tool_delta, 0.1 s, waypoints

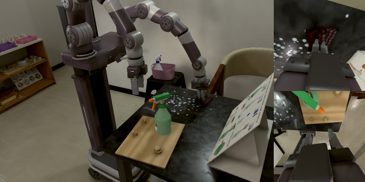R -40 485 874, -1 100 0, -34 0 -94, 56. L 314 719 1105, 9 99 -6, 82 -11 -55, 8. Base. Camera 1488, -5 49 87, 100 10 0

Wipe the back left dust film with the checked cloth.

R500500500500500500500 L486515507497500500498 B500499500
